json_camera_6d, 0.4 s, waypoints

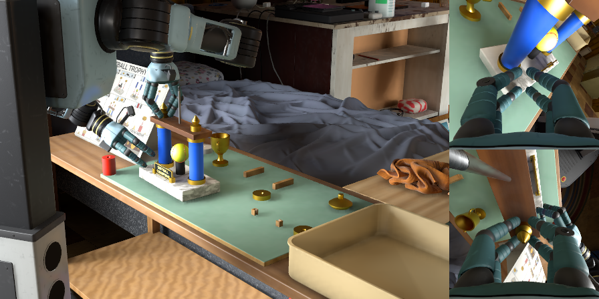R -162 -102 1766, 0 95 31, -92 12 -37, 11, tips 19 -13 131, 19 14 131, -19 14 131, -19 -14 131. L -213 21 1790, 80 57 -18, -8 -19 -98, 5, tips 19 11 131, 19 -10 131, -19 -11 131, -19 11 131. Base. Camera 654, 0 -95 -31
{"right": {"position": [-0.162, -0.102, 1.766], "rotation": [0.389, 0.288, -0.875, -0.921, 0.122, -0.369], "gripper": 0.011, "thumb": [0.019, -0.013, 0.131], "index": [0.019, 0.014, 0.131], "middle": [-0.019, 0.014, 0.131], "ring": [-0.019, -0.014, 0.131]}, "left": {"position": [-0.213, 0.021, 1.790], "rotation": [0.596, -0.796, 0.107, -0.079, -0.191, -0.979], "gripper": 0.005, "thumb": [0.019, 0.011, 0.131], "index": [0.019, -0.010, 0.131], "middle": [-0.019, -0.011, 0.131], "ring": [-0.019, 0.011, 0.131]}, "base": [0.000, 0.000, 0.000]}

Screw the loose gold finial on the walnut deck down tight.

{"right": {"position": [-0.162, -0.102, 1.767], "rotation": [0.388, 0.288, -0.876, -0.922, 0.121, -0.369], "gripper": 0.000, "thumb": [0.019, -0.006, 0.131], "index": [0.019, 0.007, 0.131], "middle": [-0.019, 0.007, 0.131], "ring": [-0.019, -0.007, 0.131]}, "left": {"position": [-0.214, 0.026, 1.791], "rotation": [0.599, -0.794, 0.110, -0.076, -0.193, -0.978], "gripper": 0.005, "thumb": [0.019, 0.011, 0.131], "index": [0.019, -0.011, 0.131], "middle": [-0.019, -0.029, 0.135], "ring": [-0.019, 0.011, 0.131]}, "base": [0.000, 0.000, 0.000]}
